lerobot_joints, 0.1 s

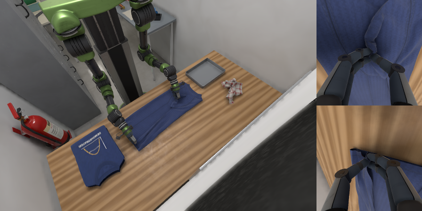R joints 11 -12 110 30 -35 143, 544 -266 31, 47 0 -88, -87 -17 -46, 0, tips 0 -8 144, 12 3 145, -12 3 146. L joints 2 -20 124 12 -55 163, 436 216 31, 17 0 -99, 96 -21 16, 0, tips 0 10 144, 12 -3 145, -12 -2 147. Torso joints 620. Base. Camera 960 -251 1049, -46 25 -85, 59 81 -8
{"right_j1.pos": 11.1, "right_j2.pos": -12.2, "right_j3.pos": 110.0, "right_j4.pos": 30.0, "right_j5.pos": -34.9, "right_j6.pos": 142.8, "right_grip.pos": 0, "right_thumb_x.pos": 0.0, "right_thumb_y.pos": -7.8, "right_thumb_z.pos": 144.0, "right_index_x.pos": 11.5, "right_index_y.pos": 3.1, "right_index_z.pos": 145.5, "right_middle_x.pos": -11.5, "right_middle_y.pos": 2.9, "right_middle_z.pos": 145.7, "left_j1.pos": 2.3, "left_j2.pos": -20.0, "left_j3.pos": 123.5, "left_j4.pos": 11.6, "left_j5.pos": -55.2, "left_j6.pos": 162.5, "left_grip.pos": 0, "left_thumb_x.pos": 0.0, "left_thumb_y.pos": 10.0, "left_thumb_z.pos": 144.0, "left_index_x.pos": 11.5, "left_index_y.pos": -3.3, "left_index_z.pos": 145.2, "left_middle_x.pos": -11.5, "left_middle_y.pos": -1.9, "left_middle_z.pos": 146.6, "t1.pos": 620.2, "forward.pos": 0.0, "left.pos": 0.0, "turn_left.pos": 0.0}

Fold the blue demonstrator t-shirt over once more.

{"right_j1.pos": 11.8, "right_j2.pos": -14.1, "right_j3.pos": 112.1, "right_j4.pos": 30.7, "right_j5.pos": -35.4, "right_j6.pos": 142.0, "right_grip.pos": 0, "right_thumb_x.pos": 0.0, "right_thumb_y.pos": 17.4, "right_thumb_z.pos": 128.3, "right_index_x.pos": 11.5, "right_index_y.pos": -17.9, "right_index_z.pos": 133.4, "right_middle_x.pos": -11.5, "right_middle_y.pos": -18.5, "right_middle_z.pos": 133.4, "left_j1.pos": 2.3, "left_j2.pos": -20.0, "left_j3.pos": 123.5, "left_j4.pos": 11.6, "left_j5.pos": -55.2, "left_j6.pos": 162.5, "left_grip.pos": 0, "left_thumb_x.pos": 0.0, "left_thumb_y.pos": -17.3, "left_thumb_z.pos": 127.6, "left_index_x.pos": 11.5, "left_index_y.pos": 17.3, "left_index_z.pos": 133.4, "left_middle_x.pos": -11.5, "left_middle_y.pos": 22.1, "left_middle_z.pos": 132.4, "t1.pos": 620.2, "forward.pos": 0.1, "left.pos": -0.1, "turn_left.pos": 0.0}
